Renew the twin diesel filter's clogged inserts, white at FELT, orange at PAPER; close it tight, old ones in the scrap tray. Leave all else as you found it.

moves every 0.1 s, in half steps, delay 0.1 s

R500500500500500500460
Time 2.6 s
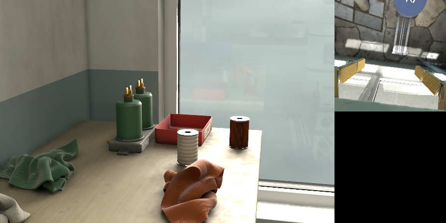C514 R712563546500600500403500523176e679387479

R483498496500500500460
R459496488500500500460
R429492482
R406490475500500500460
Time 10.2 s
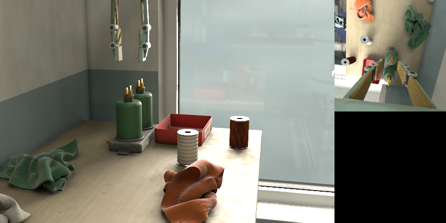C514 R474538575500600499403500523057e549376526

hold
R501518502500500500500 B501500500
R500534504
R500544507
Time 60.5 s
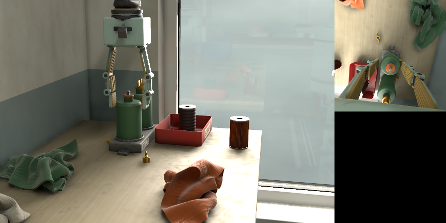C514 R473571576500600499403500524088e535395536

R510414479500486500460
R520444457499480498460
R525480439499478498460
R529520431499476498470
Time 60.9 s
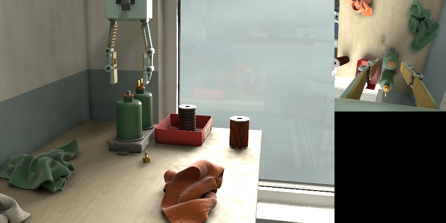C514 R474554572499600500401499515075e543382529

R531556433499474498500
R525580439499472498500
R522590445499472498500
R522592453499472498500
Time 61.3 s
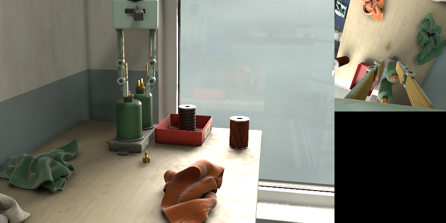C514 R480563559499600500400499497046e540382524

R518594458497472499500
R517594463497472499500
R514590467498474501500
R512572471500478500500
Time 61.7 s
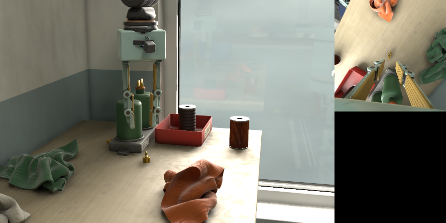C514 R484583550500600499403500477045e531393525

R510550479500486500500
R505526490501492502500
R502512496
hold
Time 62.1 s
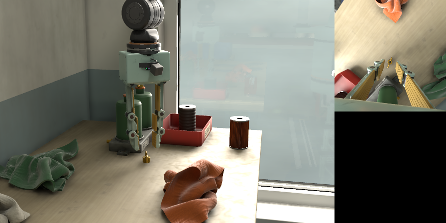C514 R486594545500600500406500465045e525400525

hold
hold
R500508500498514501500
R500518500500526500500
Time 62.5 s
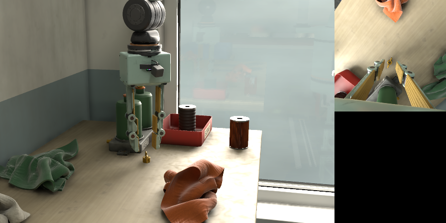C514 R486595545500600500406500466045e525400525

R501526502499534498500
R500526500500532500500
R500528500500522500500
R500528500500510500500
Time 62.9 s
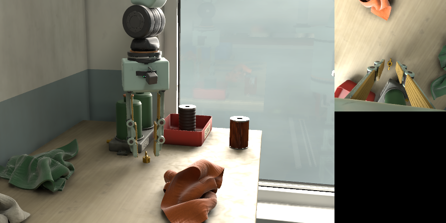C514 R486600545500600499401500488045e523404527

R498520501
hold
hold
hold
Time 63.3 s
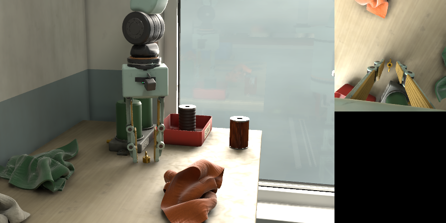C514 R486603545500600499400500490045e521407528

R502500499500500500460
R502500499500500500460
R500500500500500500460
R500500500500500500460
R500500500
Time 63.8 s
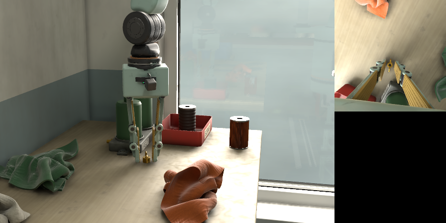C514 R486603545500600499400500490027e521407528

hold
R498496501
R499474503
R497448507
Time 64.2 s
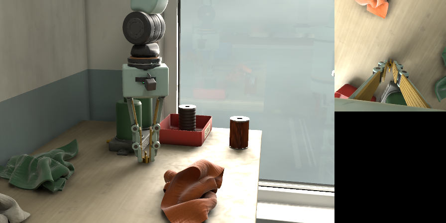C514 R486603545500600499400500490019e521407528

R494418516
R489400524
R488392529
R486392530
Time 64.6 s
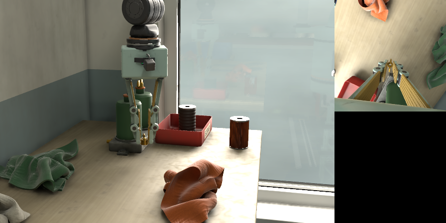C514 R485588548500600500400499490019e528396526

R486398533
R484402539
R477414557
R468432575
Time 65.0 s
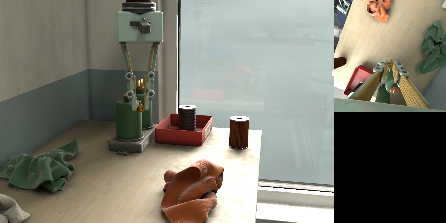C514 R482566555500600499400500490019e539383524

R462458586
R463480583
R471496566
R481500545
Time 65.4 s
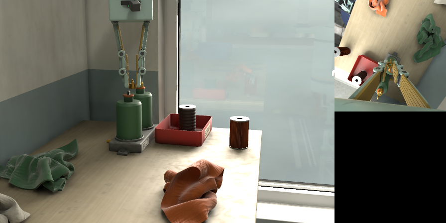C514 R475555571501600498401501490019e542384530

R491500523
hold
hold
hold
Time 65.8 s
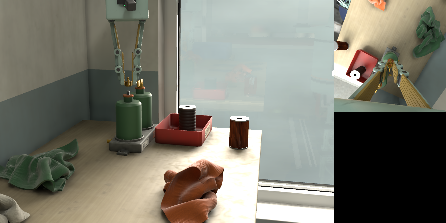C514 R473555577500600499400500490019e541386532

R499508498
R499516498
R500520500
R500518500
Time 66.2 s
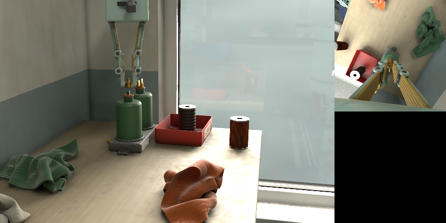C514 R473557577500600499400500490019e540387533

R500514500
R500514500501506502500
R500510500501534502500
R500504500500564500500
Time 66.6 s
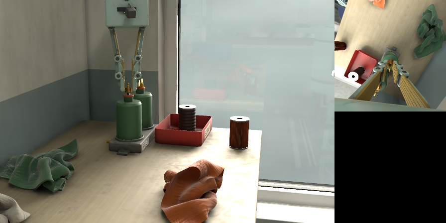C514 R472560577500600500400500491020e539389533

R500504500497580499500
R500504500498584501500
R500504500500586500500
R501504502502586499500
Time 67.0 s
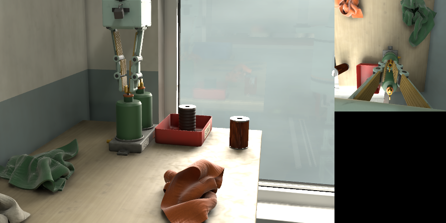C514 R472560577499600499409500542019e539389534

R501504502499584498500
R501504502498574501500
R501504502498546501500
hold
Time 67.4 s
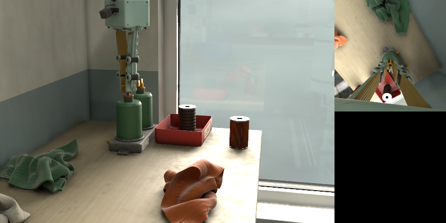C514 R472560577500600499447501585019e539389534

hold
R500504500502500499520
hold
hold
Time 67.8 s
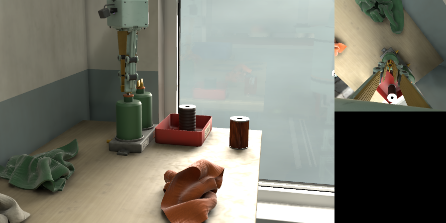C514 R472560577499600499454500589019e539389534

hold
hold
R500498500
R498500501500500500518
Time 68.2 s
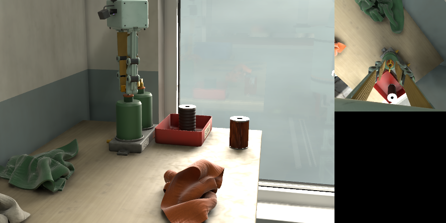C514 R472561577500600500454500589040e539389534

R477498501500494500500
R446498501500488500500
R434500509499482498500
R446502523500482500500
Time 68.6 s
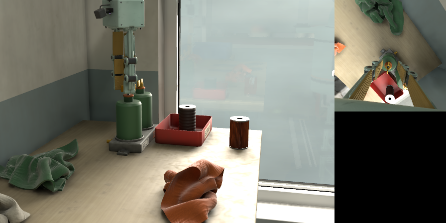C514 R467560577500600500450500587058e537391533

R471500540501482502500
R489500550500482504500
R513500553499482503500
R537502550501482502500
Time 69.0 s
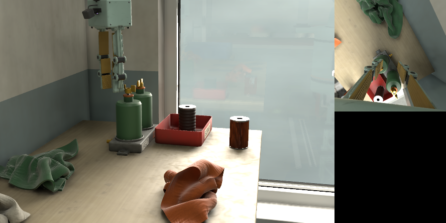C514 R460561583501600499439501579058e533397536

R552500533502482503500
R557500511501482502500
R551500486502482499500
R536500467502482499500
